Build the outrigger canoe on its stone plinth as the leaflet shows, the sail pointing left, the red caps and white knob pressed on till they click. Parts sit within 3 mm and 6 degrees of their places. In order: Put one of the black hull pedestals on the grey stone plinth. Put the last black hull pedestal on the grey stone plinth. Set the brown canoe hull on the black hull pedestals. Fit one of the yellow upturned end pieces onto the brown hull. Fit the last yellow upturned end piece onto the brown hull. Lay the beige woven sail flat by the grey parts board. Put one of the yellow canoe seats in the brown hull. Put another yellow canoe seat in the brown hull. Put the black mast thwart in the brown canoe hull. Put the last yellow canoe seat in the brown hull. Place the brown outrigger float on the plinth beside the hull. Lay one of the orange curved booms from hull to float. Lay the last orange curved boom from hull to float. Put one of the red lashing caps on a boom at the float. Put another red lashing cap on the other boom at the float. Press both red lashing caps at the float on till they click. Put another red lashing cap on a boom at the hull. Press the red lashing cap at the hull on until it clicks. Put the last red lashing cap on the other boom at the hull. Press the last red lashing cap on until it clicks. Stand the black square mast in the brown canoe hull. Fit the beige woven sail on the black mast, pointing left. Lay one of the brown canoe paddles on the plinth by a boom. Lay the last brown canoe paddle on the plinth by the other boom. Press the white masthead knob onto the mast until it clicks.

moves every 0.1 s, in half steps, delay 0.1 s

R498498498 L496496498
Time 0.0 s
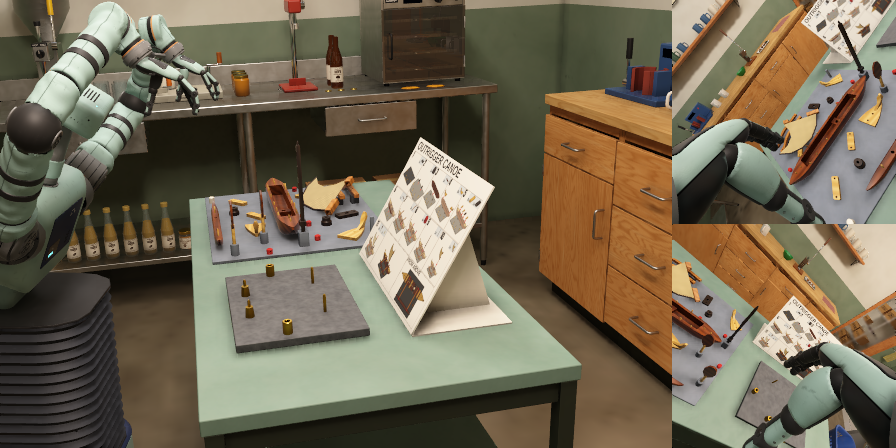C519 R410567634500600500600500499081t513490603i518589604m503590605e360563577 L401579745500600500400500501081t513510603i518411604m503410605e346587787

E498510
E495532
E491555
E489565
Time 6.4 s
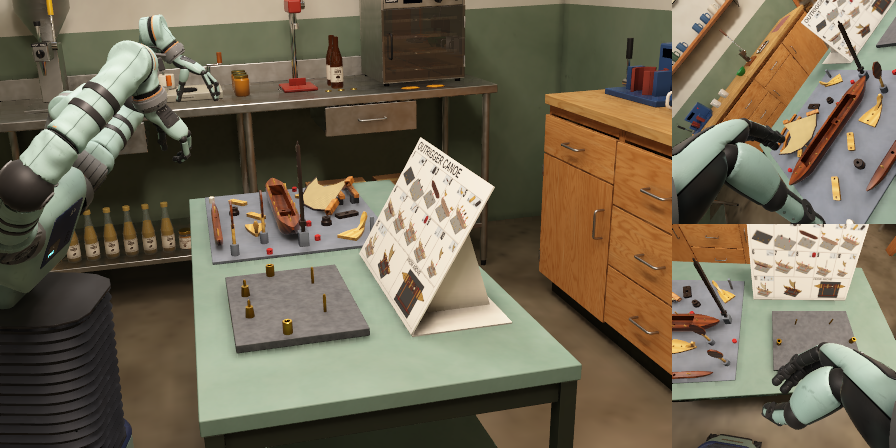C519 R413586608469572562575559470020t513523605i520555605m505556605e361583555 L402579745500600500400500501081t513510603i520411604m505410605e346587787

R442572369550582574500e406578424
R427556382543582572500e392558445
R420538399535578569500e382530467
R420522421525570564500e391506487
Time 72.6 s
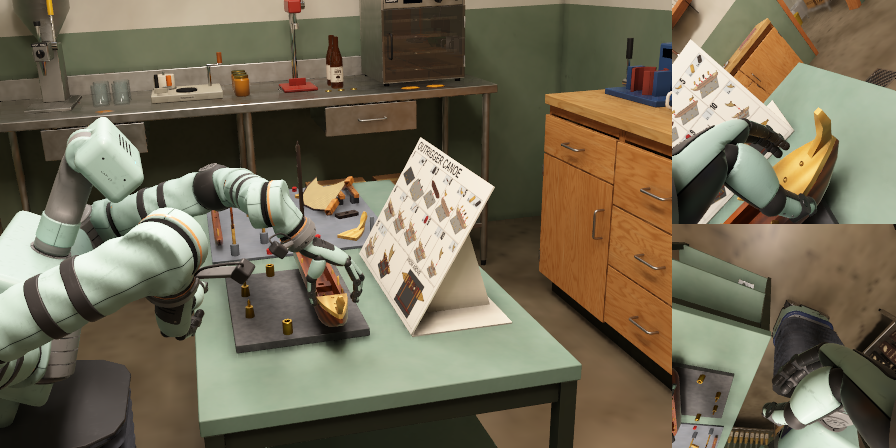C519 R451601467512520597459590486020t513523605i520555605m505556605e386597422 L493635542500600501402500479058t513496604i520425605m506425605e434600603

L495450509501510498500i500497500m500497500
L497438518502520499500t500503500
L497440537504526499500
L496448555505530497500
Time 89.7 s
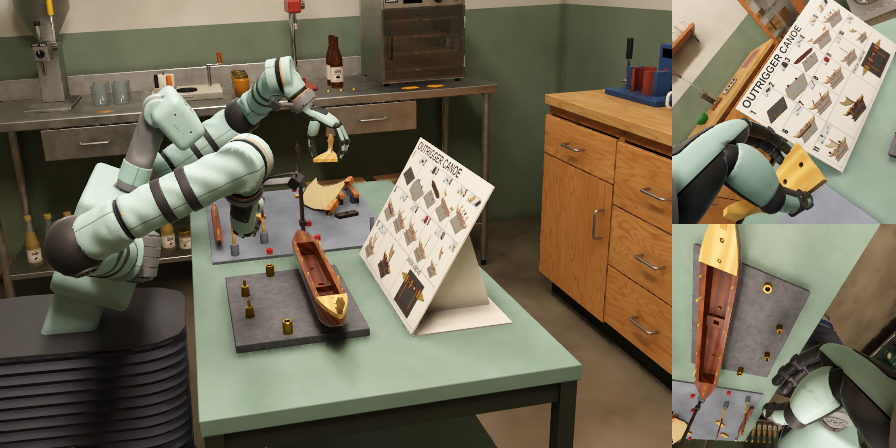C519 R460601558512520597459590486020t513523605i520555605m505556605e395597513 L489599653500600500401501515043t512491605i520433605m505437605e433586718

L455526428498482499500
L459548442498482499500
L466570452498482499500
L474582461500482500500
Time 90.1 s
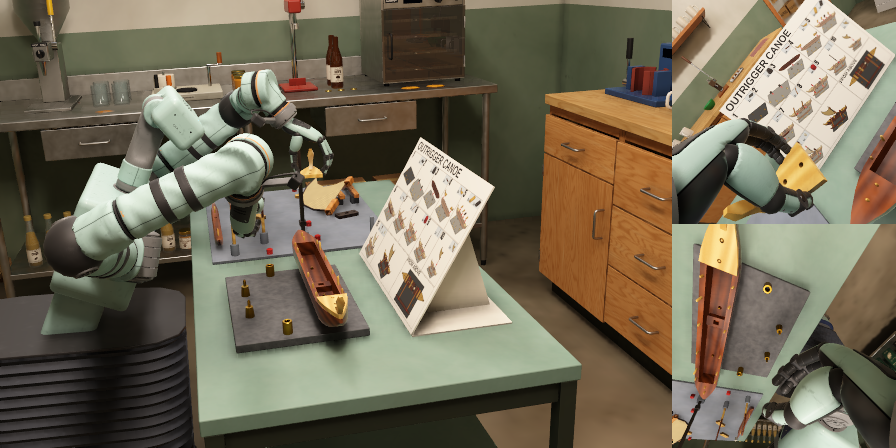C519 R460601557512520597459590486020t513523605i520555605m505556605e395597513 L479608635501600499400501499043t512491605i520433605m505437605e433581705

L480584469500480500500
L485576481498482499500e516522475
L490564491498486499500e517526484
L494548498e515524492
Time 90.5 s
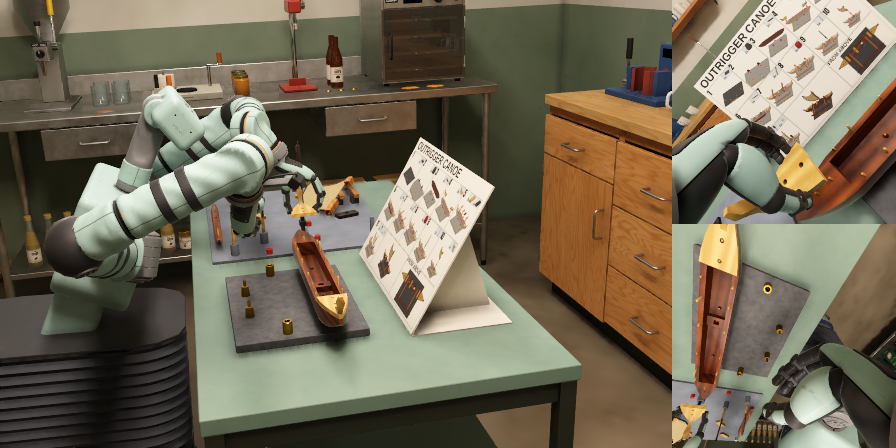C519 R460601557512520597459590486020t513523605i520555605m505556605e395597513 L476624629502600499401502486043t512491605i520433605m505437605e435583700

L498532501500498500500e511520497
L498514501
hold
hold
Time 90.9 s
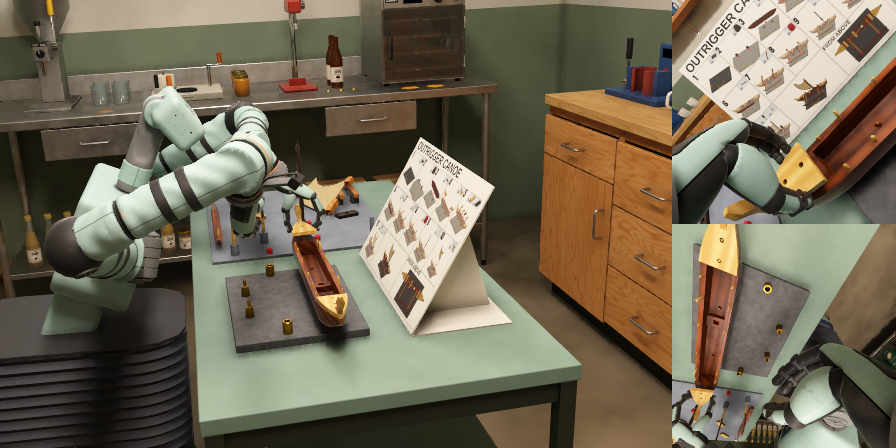C519 R460601558512520597459590486020t513523605i520555605m505556605e395597513 L475633629502600499401502483043t512491605i520433605m505437605e436586700

hold
L498500501501500502500t501492499
L498502501505500506500
L498504501
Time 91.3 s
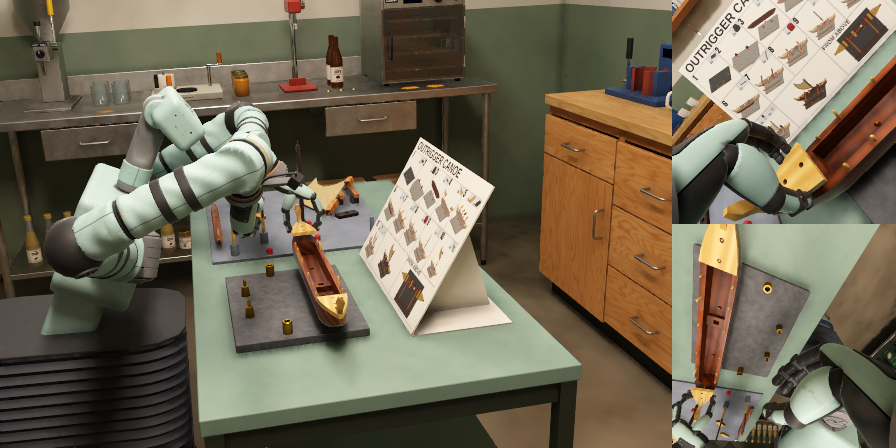C519 R460601558512520597459590486020t513523605i520555605m505556605e395597513 L475633629500600500401500483043t513491605i520433605m505437605e436586699

L498506501
L497508503
L498506501
L498504501
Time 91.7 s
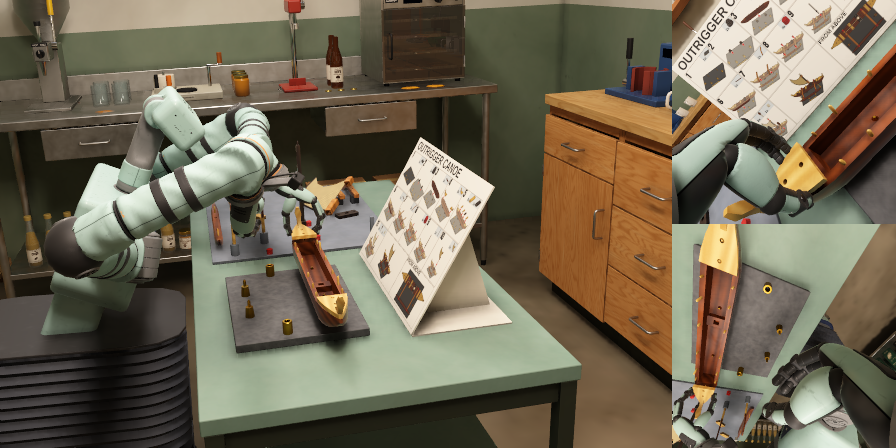C519 R460601557512520597459590486020t513523605i520555605m505556605e395597513 L475635629499600501401499483043t513491604i520433605m505437605e437587699

L498504501
hold
hold
hold
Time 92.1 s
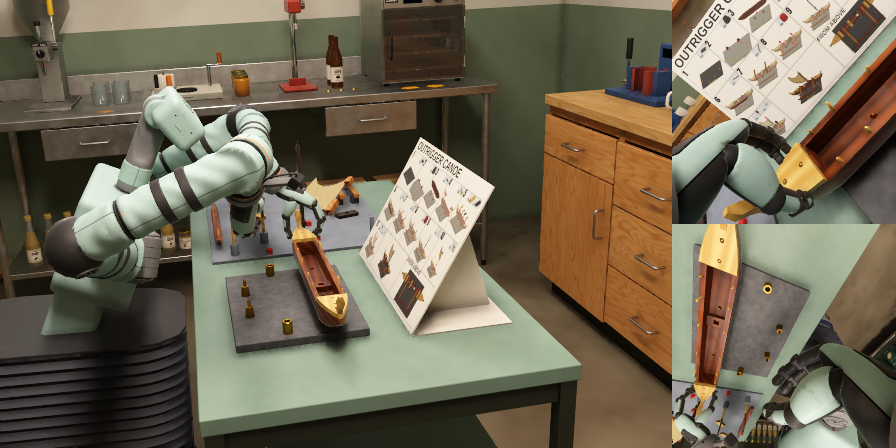C519 R460601558512520597459590486020t513523605i520555605m505556605e395597513 L475636629499600501401499483043t513491604i520433605m505437605e437587699

Lt501496500i500502500m500502500
Lt500501500i500501500m500501500
Li500499500m500499500
Lt500501500i500498500m500498500
Lt500502500i500497500m500497500
Lt500503500i500497500m500497500
Lt500505500i500494500m500491500
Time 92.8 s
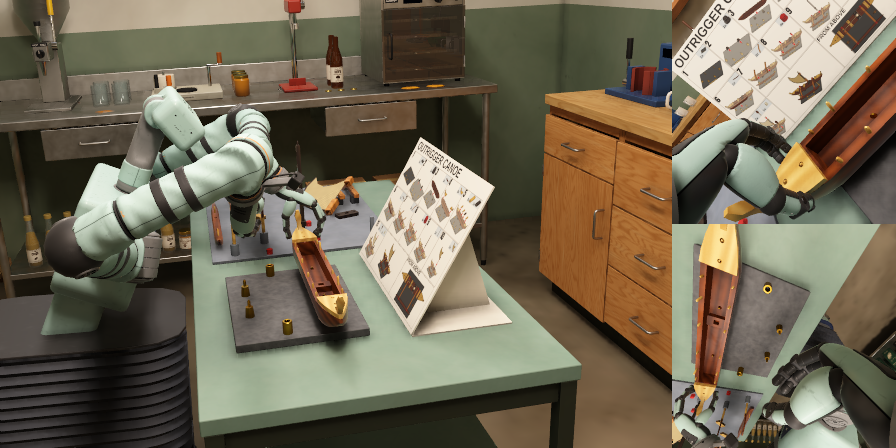C519 R460601558512520597459590486020t513523605i520555605m505556605e395597513 L475636629499600501401499483048t513493604i520431606m505434606e437587699

Lt500503500
Lt500501500
hold
L498488501
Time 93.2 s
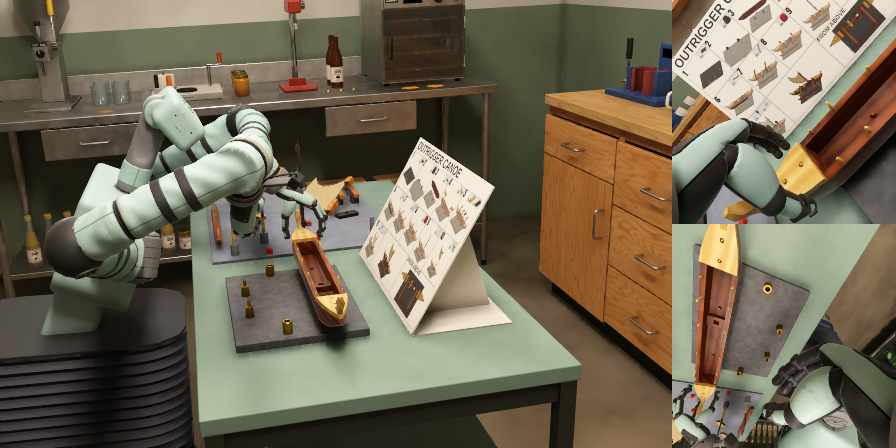C519 R460601558512520597459590486020t513523605i520555605m505556605e395597513 L475636629499600501401499483058t513496605i520425606m505426606e437587699

L498474501
L499452504501506498500t500494500i500505500m500506500
L502432507500516494500t500488500i500510500m500511500
L513420512498526491500t500498500i500503500m500504500
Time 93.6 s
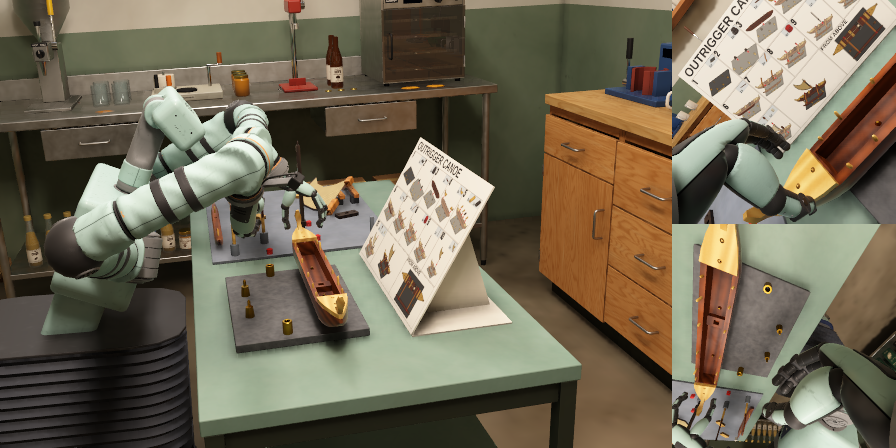C519 R460601557512520597459590486020t513523605i520555605m505556605e395597513 L476629629500600501401501487052t513493605i520428606m505429606e436585699

L529418523499532489500t500495500i499502500m500502499
L540426533501534488500t500499500i500502500m500503500
L550438544503534488500t500496500i500505500m500504500
L556448552503534488500t500496500i500505500
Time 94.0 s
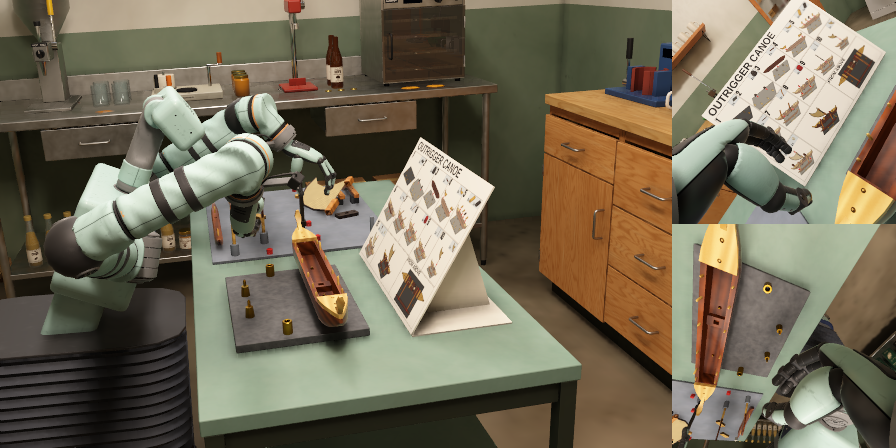C519 R460601558512520597459590486020t513523605i520555605m505556605e395597513 L483612635508600500401508511042t513488605i520433606m505435605e435585707

L557458561501536488500i500502499m500502499
L555468566503534488500t500499500i500501500m500501500
L552474572504534487500t500499500
L546480576506534487500i500501500
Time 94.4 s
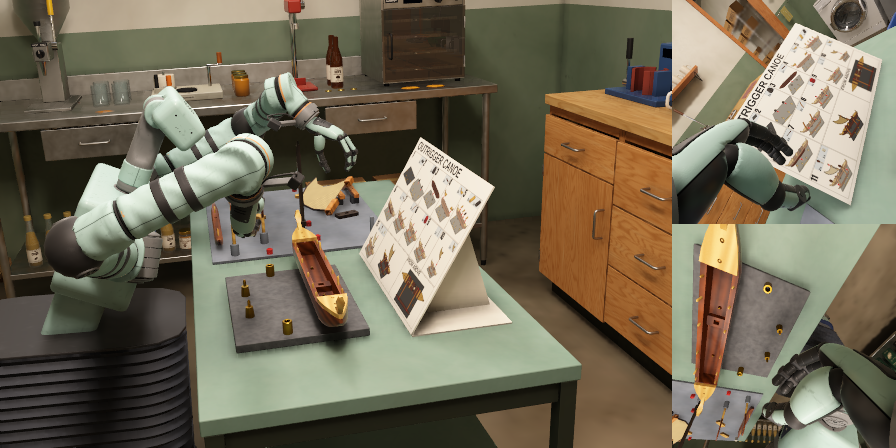C519 R460601558512520597459590486020t513523605i520555605m505556605e395597513 L498604650518598499410517540036t513485605i520436605m505437605e437595720

L545486582506534487500
L540490583508534488500
L535492586508534488500
L531494586508534488500
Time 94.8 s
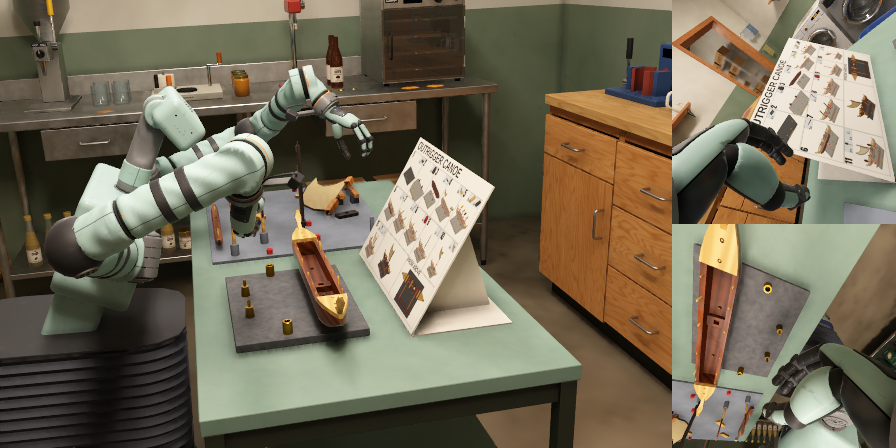C519 R460601558512520597459590486020t513523605i520555605m505556605e395597513 L506602666525597499423521560035t513484605i520437605m505437605e436601727

L528496590510532486500
L521498590512532487500
L516498592512532489500
L512498593512532489500
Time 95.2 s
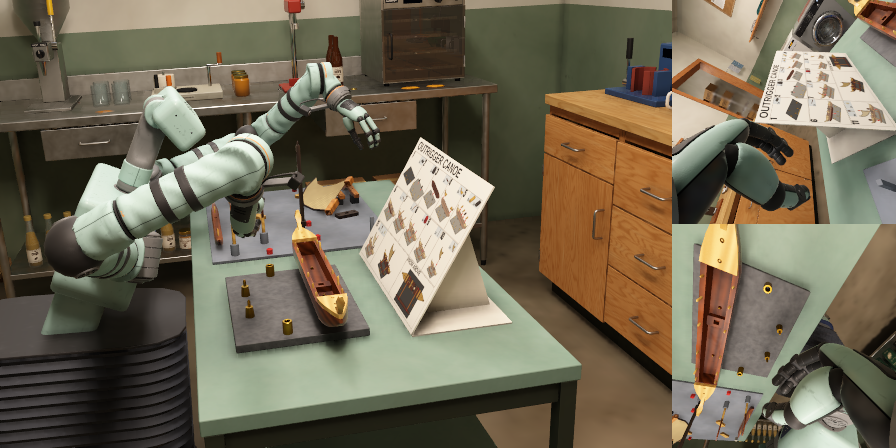C519 R460601558512520597459590486020t513523605i520555605m505556605e395597513 L513601688535594498446522581034t513484605i520437605m505437605e435608734

L508498592512532487500
L504500593514532487500
L499502594514530487500
L494504592514530487500
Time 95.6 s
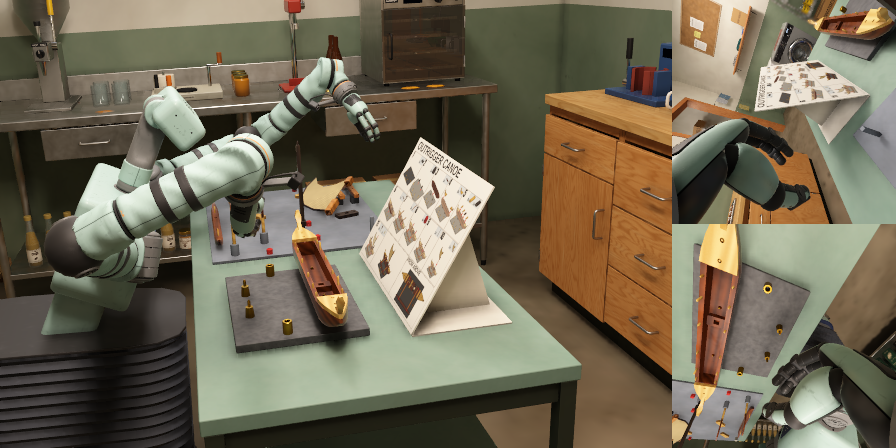C519 R460601558512520597459590486020t513523605i520555605m505556605e395597513 L515602709543590497469518594034t513484605i520437605m505437605e433608737

L489508593516530488500
L483512593518530489500
L478516589519530487500
L473522586519528487500
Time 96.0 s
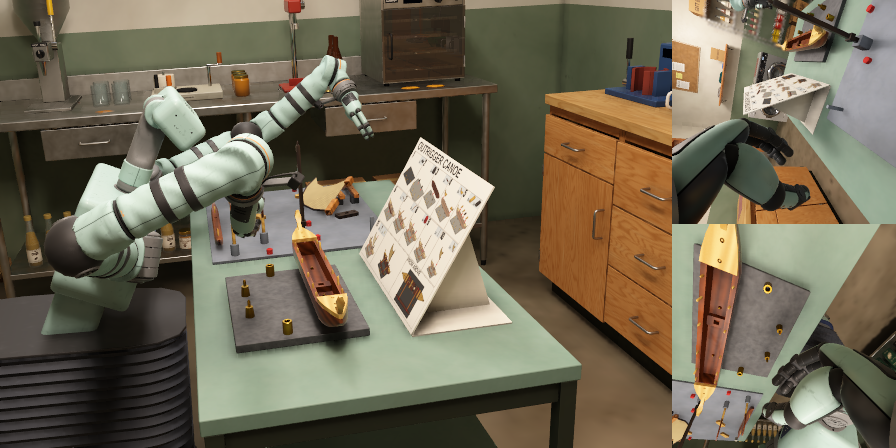C519 R460601558512520597459590486020t513523605i520555605m505556605e395597513 L513604727550587496491510599034t513484605i520437605m505437605e432605737

L467528582520528489500
L463538577520528489500
L459548569520528487500
L461560561522528488500
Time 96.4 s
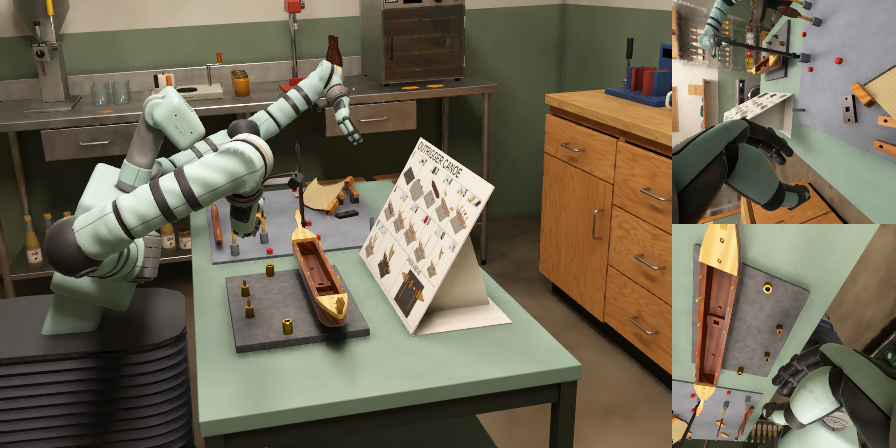C519 R460601557512520597459590486020t513523605i520555605m505556605e395597513 L507612744557582496513496599034t513484605i520437605m505437605e430604740

L464570550522528490500
L471572533520524489500
L480566519517520491500
L486554511512518493500
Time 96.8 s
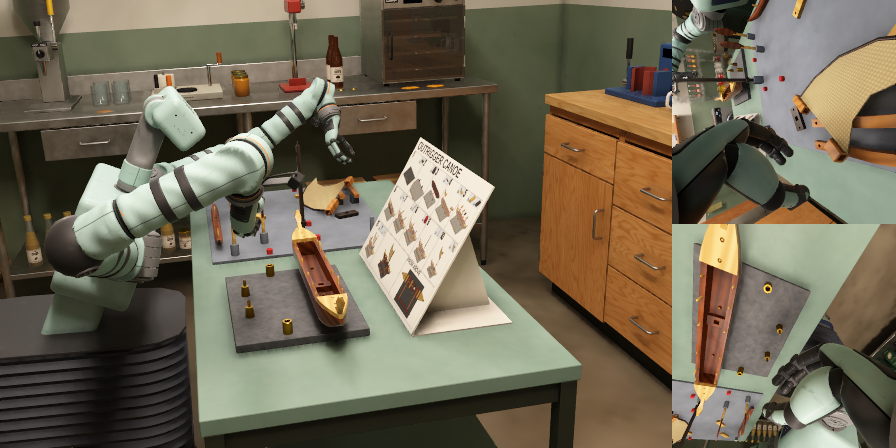C519 R460601558512520597459590486020t513523605i520555605m505556605e395597513 L501627754564577497531478593034t513484605i520437605m505437605e424618750

L493538504510512495500
L496522501505506497500
hold
hold
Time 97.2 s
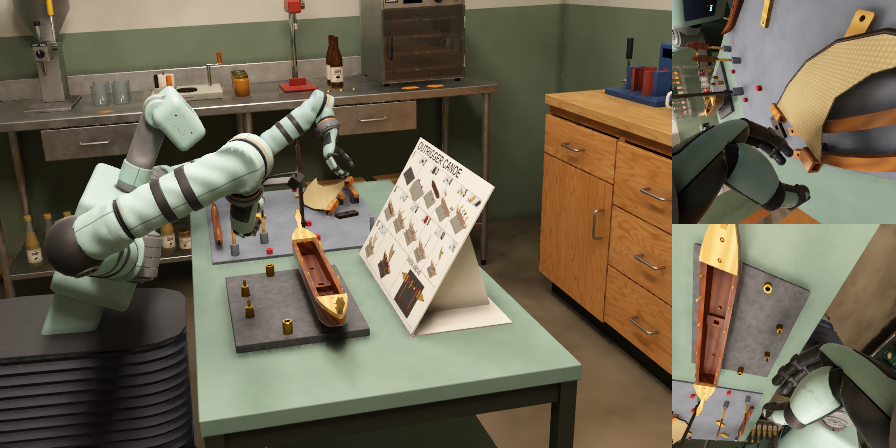C519 R460601558512520597459590486020t513523605i520555605m505556605e395597513 L500635755566575496537472588034t513484605i520437605m505437605e421626753

hold
hold
L496498499
L497498497
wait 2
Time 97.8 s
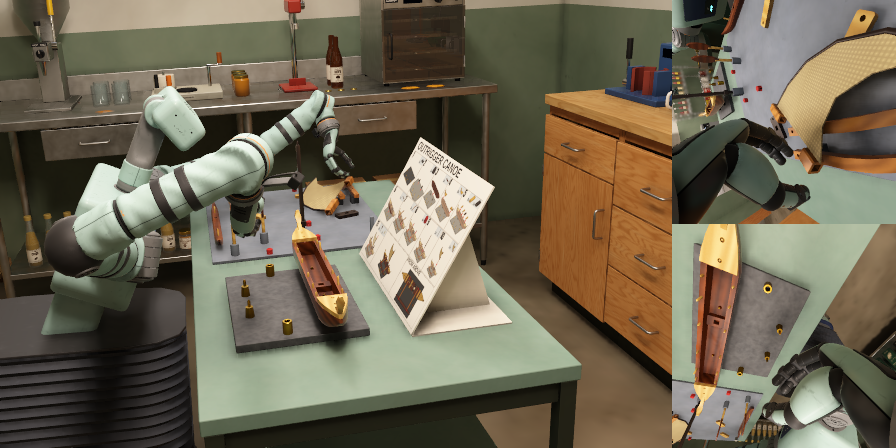C519 R460601558512520597459590486020t513523605i520555605m505556605e395597513 L500635755566575496537472588034t513484605i520437605m505437605e421626753

hold
Lt500501500i500498501
Lt500506501i499492502m499508496
Lt500514501i497486501m499519483
Lt500520500i494480499m499524467
Lt501517498i496483497m500517464
